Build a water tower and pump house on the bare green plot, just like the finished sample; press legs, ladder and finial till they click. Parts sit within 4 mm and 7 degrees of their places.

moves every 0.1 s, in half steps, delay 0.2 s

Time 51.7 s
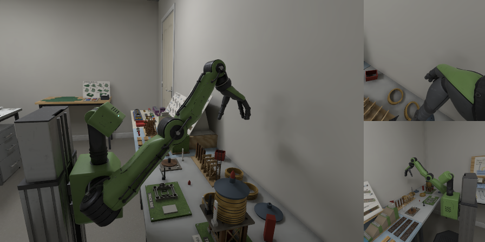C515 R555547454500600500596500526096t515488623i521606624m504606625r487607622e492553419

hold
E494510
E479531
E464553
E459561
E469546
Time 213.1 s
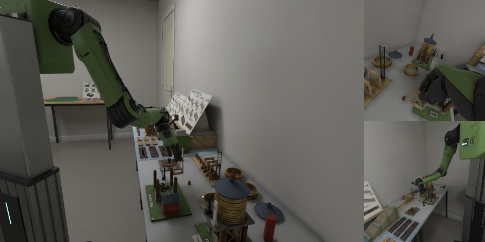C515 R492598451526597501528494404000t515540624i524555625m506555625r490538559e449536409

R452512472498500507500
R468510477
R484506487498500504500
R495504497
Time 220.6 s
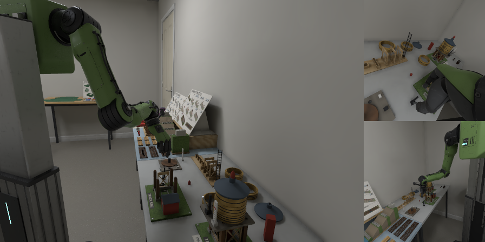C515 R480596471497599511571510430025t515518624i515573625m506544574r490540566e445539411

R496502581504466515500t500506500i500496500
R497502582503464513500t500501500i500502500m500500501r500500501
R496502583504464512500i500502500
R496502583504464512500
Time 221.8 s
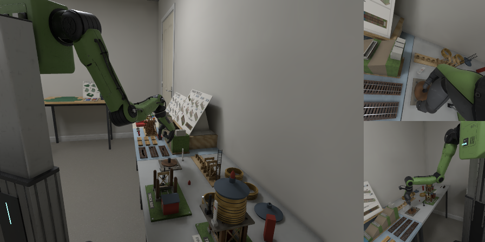C515 R478597512471595506594530483021t515522624i515572625m506543574r490540566e442545443

hold
B500500497
B500500490
B500500479
B500500468
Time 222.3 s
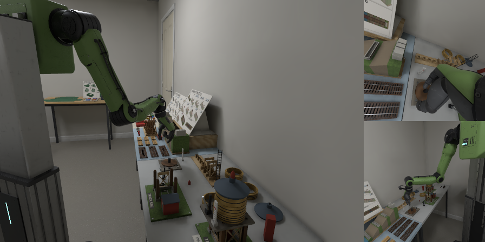C515 R478597512471595506594530482021t515522624i515572625m506543574r490540566e442545442

R500500497 B500500457
B500500448
B500500440
B500500433
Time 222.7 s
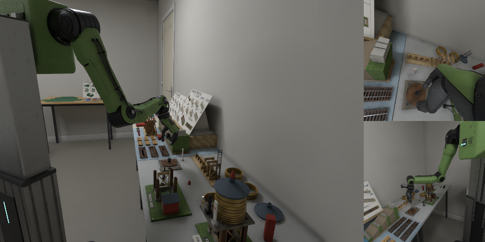C515 R485597499472596509592530473021t515522624i515572625m506543574r490540566e442545433

B500500427
B500500423
R499500497 B500500420
B500500419
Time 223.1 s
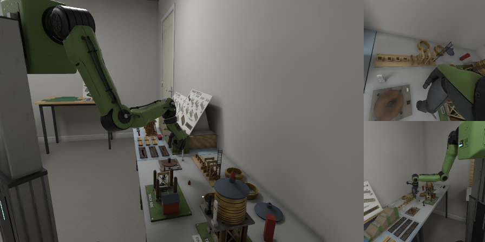C515 R496597473474596514584530455021t515522624i515572625m506543574r490540566e440545417

B500500419
R500498500 B500500421
B500500424
B500500429
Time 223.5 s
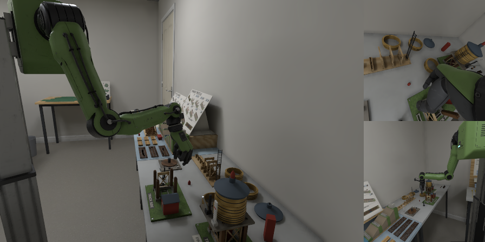C515 R501597437479596521569530434021t515522624i515572625m506543574r490540566e433545399

B500500436
B500500444
R500500502 B500500452
B500500461
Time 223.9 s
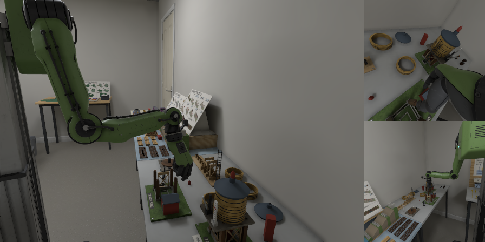C515 R499597413483596524557530423021t515522624i515572625m506543574r490540566e425545386

B500500472
B500500483
R502498502
hold
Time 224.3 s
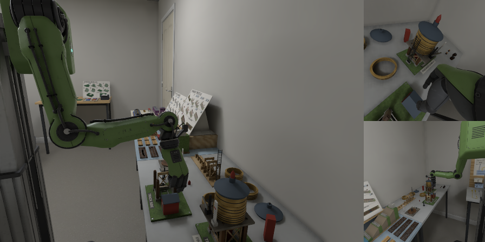C515 R496597399486595526548530418021t515522624i515572625m506543574r490540566e420545381

hold
hold
hold
R502498502500498500500
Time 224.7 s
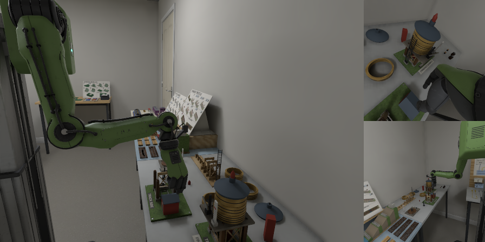C515 R496597399486595526548530417021t515522624i515572625m506543574r490540566e420545381

R510492510502492498500
R520484520502484496500
R531476533502476494500
R539470541504470494500
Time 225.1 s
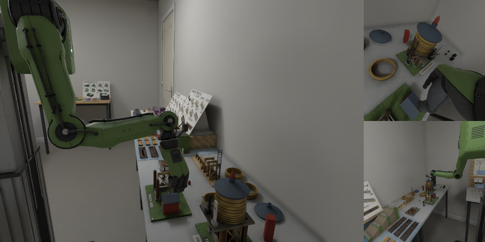C515 R498595401485595526553530421021t515522624i515572625m506543574r490540566e421545382

R543466547502466492500
R547464551502464490500
R547464553502462490500
R547464553500462490500
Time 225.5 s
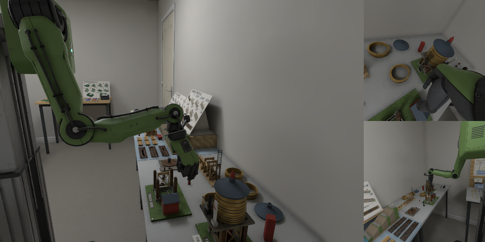C515 R507588410485596524572528436021t515522624i515572625m506543574r490540566e427544388

R547464553500464490500
R547464553498464490500
R547464555498464490500
R547464555496464490500
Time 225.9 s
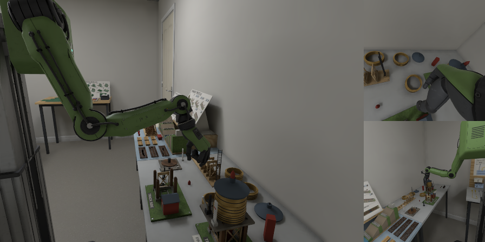C515 R517580421485597520588522459021t515522624i515572625m506543574r490540566e434542395

R547464555496464488500
R545464557496464488500
R547464557494464488500
R547464557494464486500
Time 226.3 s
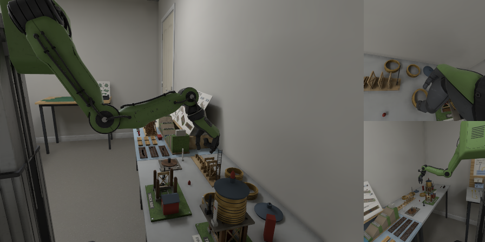C515 R527573432488598513598514484021t515522624i515572625m506543574r490540566e441538404

R547464559494466486500
R545464559492466486500
R543466555492468488500
R537470549492472488500
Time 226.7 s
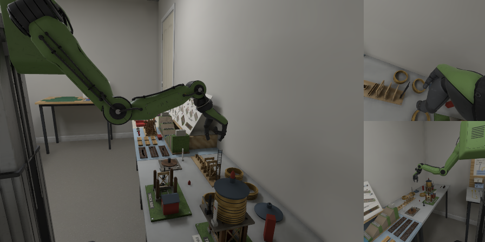C515 R538565444496600506600504509021t515522624i515572625m506543574r490540566e448532413

R529476537494478490500
R519484526496486494500
R510492514498492496500
hold
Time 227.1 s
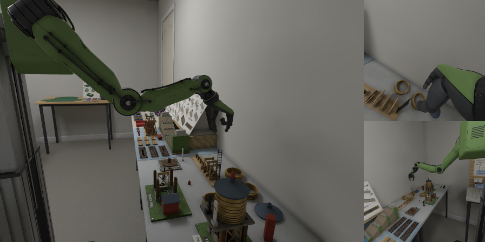C515 R545560453502600501597498526021t515522624i515572625m506543574r490540566e453527418

hold
hold
hold
R500510500e500510500
R500526500e500524500
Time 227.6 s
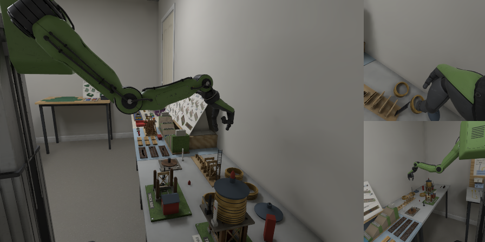C515 R545560453503600501596497527021t515522624i515572625m506543574r490540566e454526419

R500542500e500538500
R500550500e500544500
R500552500e498544500
R500542500e500540500
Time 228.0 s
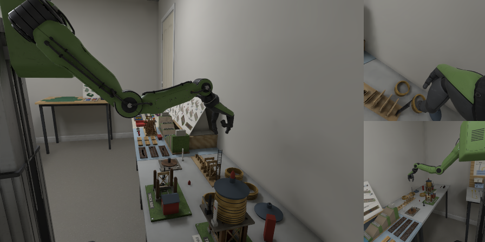C515 R545566453503600501596497527021t515522624i515572625m506543574r490540566e453533419

R500536500e500540500
R500538500e500540500
R500536500e502540500
R500524500e502536500
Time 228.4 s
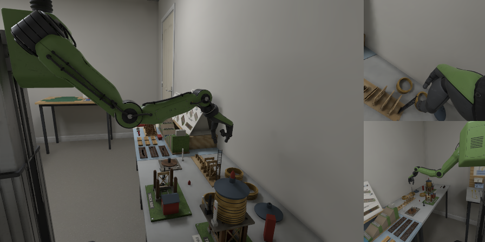C515 R545576453503600501596497527021t515522624i515572625m506543574r490540566e453542419

hold
hold
hold
hold
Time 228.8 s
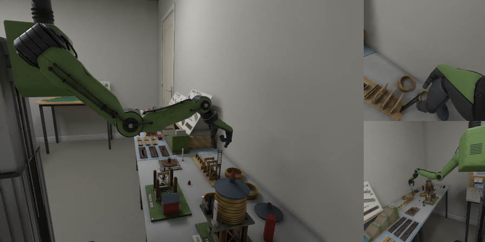C515 R545580453503600501596497527021t515522624i515572625m506543574r490540566e454547419

hold
R498510500502502502500
R498516500504504502500
R498526500
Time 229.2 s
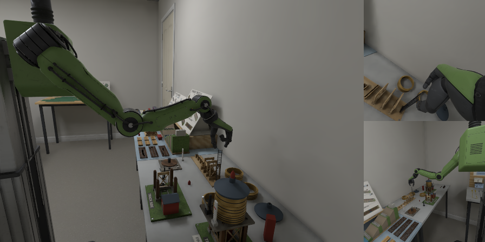C515 R545580453503600501596497526021t515522624i515572625m506543574r490540566e453547419

R500532500
R500536500
R500534500
R500530500
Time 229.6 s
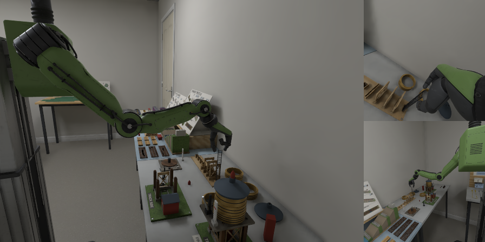C515 R545587453502600502597498525021t515522624i515572625m506543574r490540566e453548418

R498524500
R498514500
hold
hold
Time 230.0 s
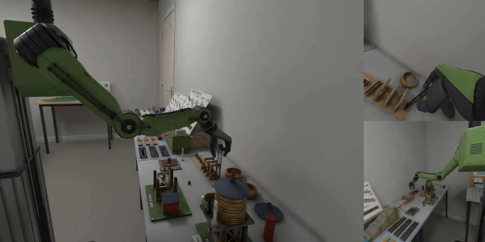C515 R544592453502600502597498525021t515522624i515572625m506543574r490540566e452548418

Rt500504500i500497500
Ri500496500
Rt500504500i500496500
Rt500504500i500496500
Ri500496500
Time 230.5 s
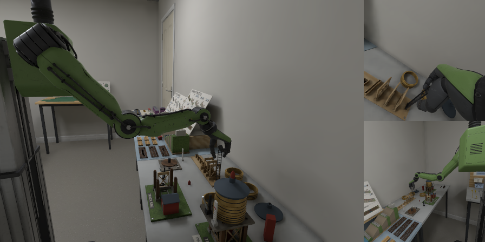C515 R544592453502600502597498525016t515525624i516569625m506543574r490540566e452548418

Rt500503500i500496500
Rt500504500i500495500
Ri500495500
Rt500504500i500495500
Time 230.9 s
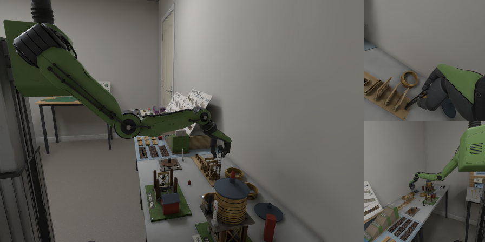C515 R544592453502600502597498525010t515529624i516565625m506543574r490540566e452548418

Rt500502499i500497499
Rt500506498i501493498m500500498r500500498
Rt500508497i501492497m500500497r500500497
Rt500509498i501492498m500500497r500500497
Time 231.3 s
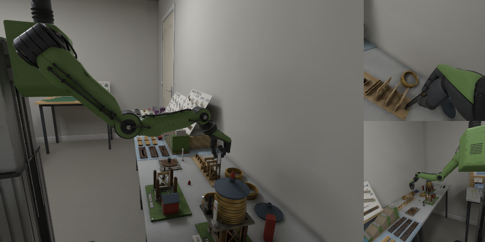C515 R544592453502600502597498525007t515530624i516561625m506544573r490540565e452548418

Rm500500497r500500497
Rt501509498m500500497r500500497
Rm500500497r500500497
hold
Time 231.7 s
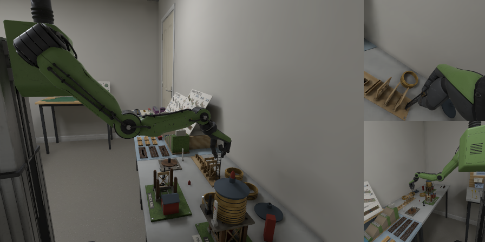C515 R544592453502600502597498525007t515531624i516561626m506544570r490540561e452548418

Ri501492497m500500497r500498499
Rm500500498
Rr500498499
hold
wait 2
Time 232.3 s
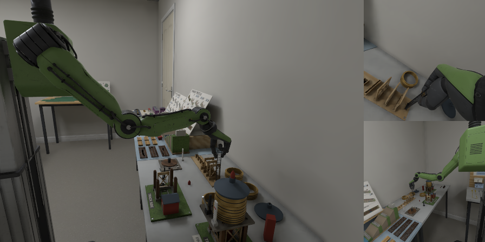C515 R544592453502600502597498525007t515531624i515561625m506544566r490538558e452548418

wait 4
R500486500
R500472500
R500464500
R498466500
R494472496500502500500
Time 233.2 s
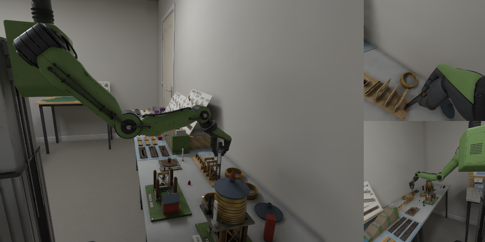C515 R544587453502600502597497525007t515531624i515561625m506544566r490538558e452548418

R488478490
R472486477500504502500
R455492465500508502500
R435496451500510502500
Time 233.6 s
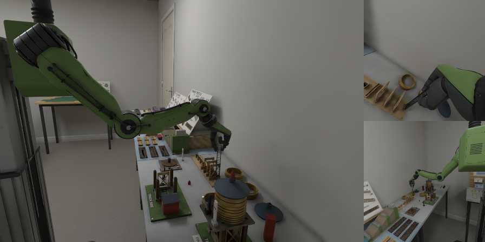C515 R543583451502600502597497524007t515531624i515561625m506544566r490538558e450550417

R423494442500512502500
R419494440498512500500
R425498444498512500500
R441500457498510500500
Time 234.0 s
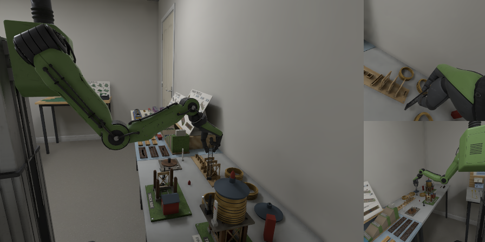C515 R526581439502600502599498515007t515531624i515561625m506544566r490538558e438560407

R461500469
R480500484
R494500496500502502500
R500500500
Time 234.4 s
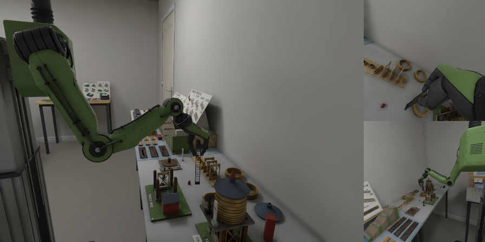C515 R517581432502600501599497510007t515531624i515561625m506544566r490538558e431564400

R500500500500500500500
R500500500
B500500501
B500500511
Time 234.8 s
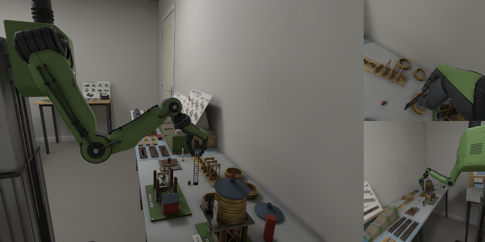C515 R517581432502600501599498510007t515531624i515561625m506544566r490538558e431564400

B500500528
R500500504 B500500546
B500500556
B500500557
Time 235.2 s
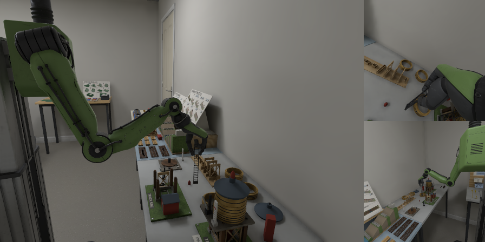C515 R517581440502600501599498515007t515531624i515561625m506544566r490538558e433564405

B500500548
B500500531
R500500498
R501500496
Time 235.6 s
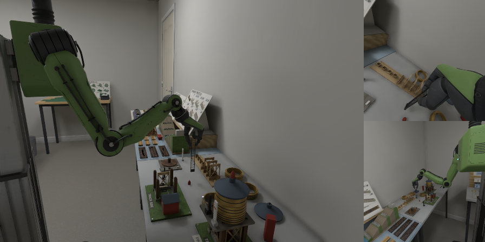C515 R514581465502600501595498531007t515531624i515561625m506544566r490538558e437564415

R500500498
hold
hold
hold
